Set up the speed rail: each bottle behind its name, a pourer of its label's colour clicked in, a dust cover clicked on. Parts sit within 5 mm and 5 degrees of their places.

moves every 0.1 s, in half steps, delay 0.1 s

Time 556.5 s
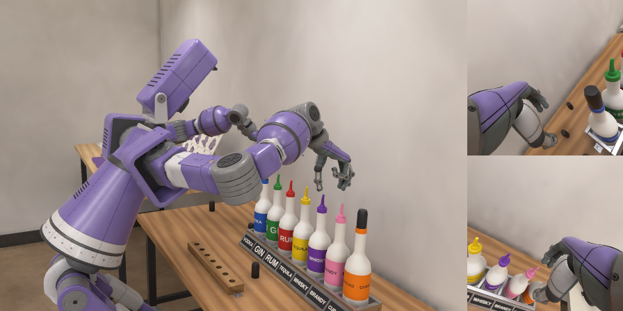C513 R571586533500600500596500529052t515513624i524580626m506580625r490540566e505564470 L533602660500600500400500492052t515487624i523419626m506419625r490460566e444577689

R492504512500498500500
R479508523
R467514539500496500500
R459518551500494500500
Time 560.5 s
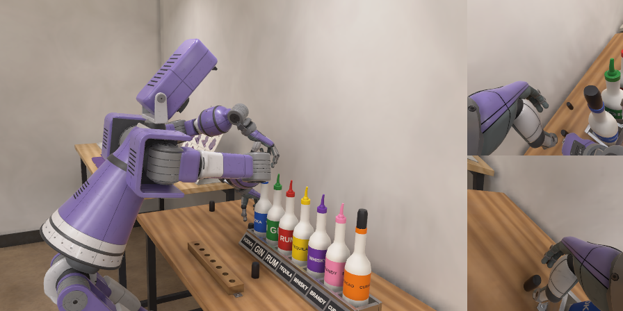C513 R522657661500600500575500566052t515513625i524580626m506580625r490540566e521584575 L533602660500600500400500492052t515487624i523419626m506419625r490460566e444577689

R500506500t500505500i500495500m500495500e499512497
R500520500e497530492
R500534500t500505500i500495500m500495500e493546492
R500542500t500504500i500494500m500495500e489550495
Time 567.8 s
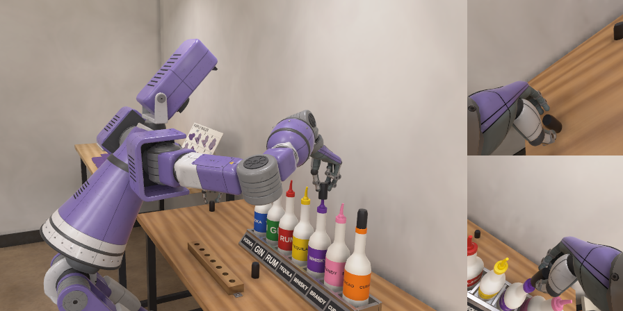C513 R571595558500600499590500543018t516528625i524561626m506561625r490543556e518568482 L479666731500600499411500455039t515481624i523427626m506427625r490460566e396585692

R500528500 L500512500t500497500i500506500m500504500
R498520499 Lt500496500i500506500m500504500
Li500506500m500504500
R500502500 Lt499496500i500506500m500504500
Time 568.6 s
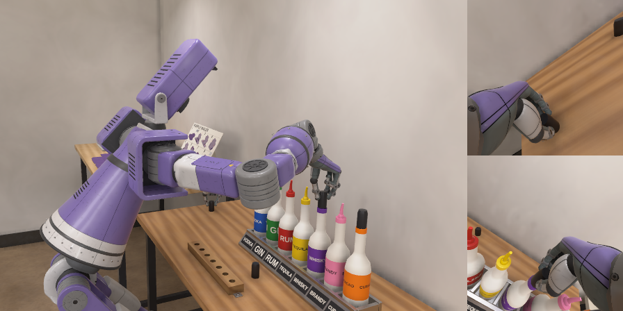C513 R571600558500600500590500543018t516528625i524561626m506561625r490543556e517570481 L479668731500600500411500455022t514475624i524439626m506437625r490460566e397587692

R500520500 Lm500504500
R500526500t503531488 Lt501497500m500499500
R500532500 Lt501487497i499505499m500503498r500500499
Lt502479495i499509498m500507497r500500497
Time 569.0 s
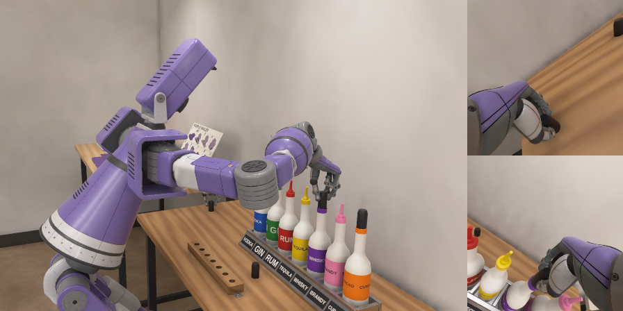C513 R571602558501600501590499543017t514528624i525560625m505561624r490543556e517570480 L478668731500600500411500455021t515475624i524439625m506438625r490460566e397586692

Li499510497m500509496
R500514500 Lt502481495i498511496m500510496r500500497
R500502500 Li498511496r500500497
R500496500 Lt502480494m499510496
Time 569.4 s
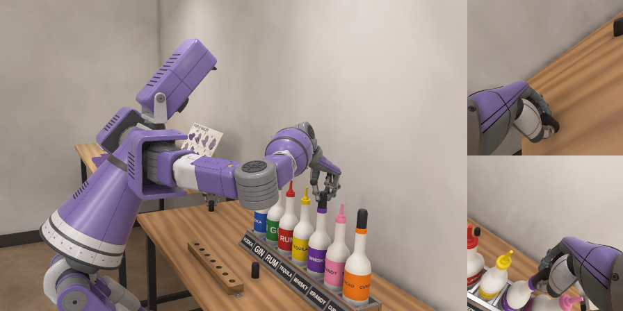C513 R571601558500600500590500543017t513528624i525559625m505561624r490543556e517571481 L479668731500600500411500455019t515473624i524440625m506439625r490460562e397587692

R500492500e499490497 Lt502479494i498511496r500500497
Rt504529489i497486495m500489495 Lm499510496
Lt502478493r500499497
Rt505532488i496484494m500487494 Li498512496
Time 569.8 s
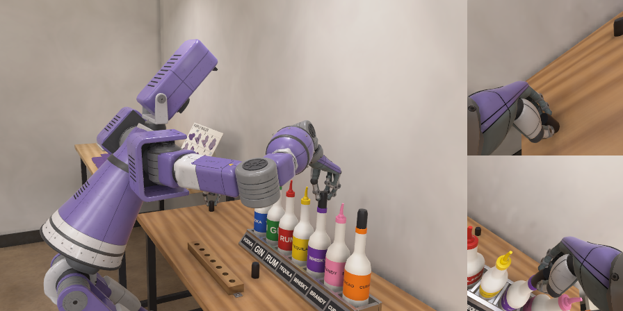C513 R571601558500600500590500543017t513528624i525560626m505561625r490543556e517569481 L479668731500600499411500455018t514473624i524440625m506439625r490460559e397587692

Lt503477493m500511496r500499498
Rt503524492i497488496m500490496 Lt503476492m500511495r500499499
Rt501508498i500495499m500496499 L500492500i497512495r500499499
R498498499t499499500i501500500m500501500 L500482500t503475492i497513495m500512494r500499499
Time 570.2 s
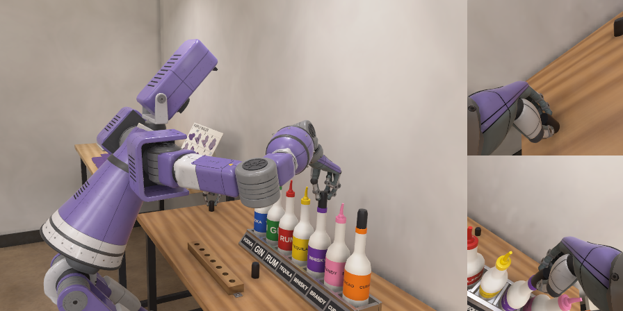C513 R571601558500600500590500543018t514528624i524561626m506562625r490543556e517569481 L479668731500600499411500455018t514473624i525440625m506439625r490458557e397587692

Rt499499500i500501500m500501500 L500472500r500499499
Rt500499499i500502499m500502499 L499468497t504474491i497513495
R500500500t500499499i500502499m500502499 L504466488
R500500500t500496500i500507500m500506500r500499502 L508464475500504500500t504473491
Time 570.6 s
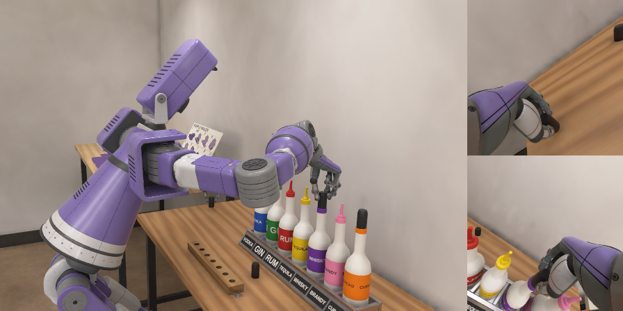C513 R571600558500600500590500543023t513525624i525563625m506564624r490543556e517569481 L479661730500600500411500455018t514473624i524441625m507439625r490457556e394584692

R500492500t501490500i499512500m500511501r500499505 L514460460500506500500
R500480500t502486500i499516500m500515501r500497506 L518458446500506500500
R499472502t501491500r500498506 L525448429500508500500
R499470502m501506500r500499505 L528440418499510502500
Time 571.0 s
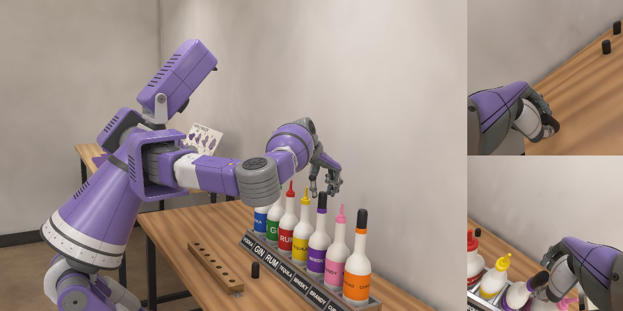C513 R571597558500600500590500543051t515513624i524579626m506579625r490540562e518568481 L483652719500600500409500459018t514473624i524441625m507439625r490457556e392580692

R491470504500496500500t500501500 L531436413499512502500
R478474509500490500500t500501500r500500502 L530438414500512500500
R463478515500484500500 L531436413498512499500e509488505
R452486519500478500500r500500501 L529438412498512499500
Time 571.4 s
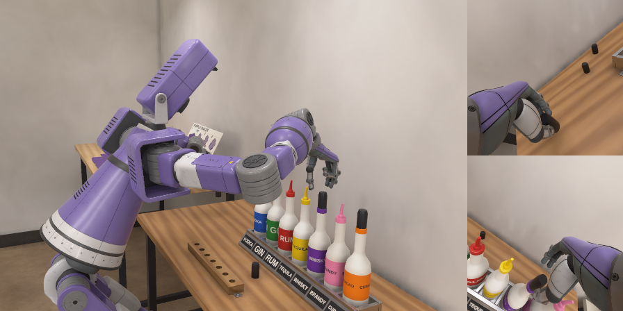C513 R568592559500600500588500548052t515513624i524580625m507580625r490540565e518567482 L488640703500600500406500466018t514473624i524441625m507439625r490457556e391579692

R442498522500472500500 L531436413500510500500
R433512522500470500500 L532438411499510502500
R431532521500468500500 L534438412499512502500
R434550516499468502500 L536440411498512499500
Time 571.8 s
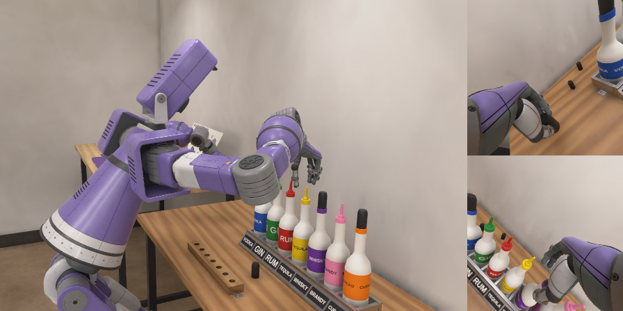C513 R556592564501600500577500564052t515513624i524580625m507580625r490540566e516567480 L495627685500600500404500474018t514473624i524441625m507439625r490457556e396578693

R438568511499470502500 L538442412498510499500
R442580509499472502500 L540444408500510500500
R446588509502474501500 L540446408499512502500t505473491m498513494e590500503
R450592510502474501500 L542446409500510500500
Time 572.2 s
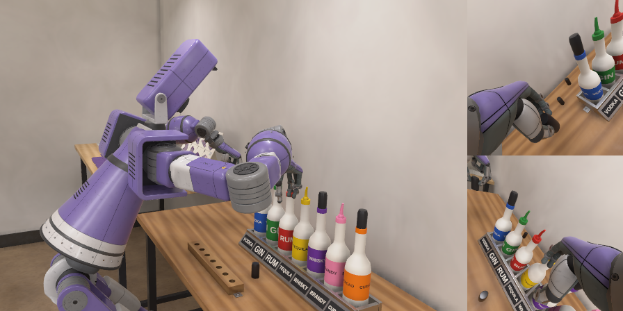C513 R541610566500600499560501580052t515513624i524580625m507580625r490540566e511572474 L504613663500600500402500482018t515473624i524441625m507439625r490457556e415580695

R456592511500478500500 L541448411500510500500
R460596513500480500500 L543448407500510500500
R464596513500482500500 L542448409500510500500
R464598513502482501500 L543446407500510500500e606470468
